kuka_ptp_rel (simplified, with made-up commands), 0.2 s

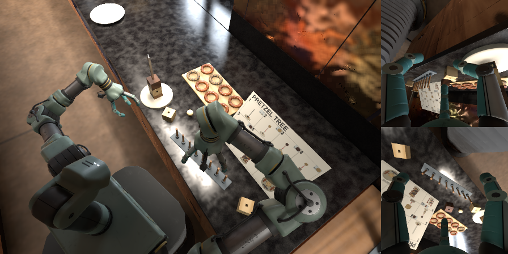R joints 106 21 -77 113 -113 125 143, 380 -44 1193, 0 0 -100, 0 100 0, 142, tips 0 -82 147, 71 41 147, -71 41 147. L joints -6 69 18 102 -117 107 40, 382 460 1000, 21 -45 -86, 44 84 -33, 75, tips 0 28 146, 47 -27 147, -47 -27 146. Torso joints 445. Base. Camera 128 -192 1888, 37 33 -87, 68 -74 1

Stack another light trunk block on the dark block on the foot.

R: PTP_REL {A1 0.06, A2 -0.01, A3 0.03, A4 -0.02, A5 0.04, A6 0.05, A7 -0.02}
L: PTP_REL {A1 13.76, A2 -3.37, A3 -11.19, A4 -2.62, A5 -3.58, A6 2.99, A7 13.14}
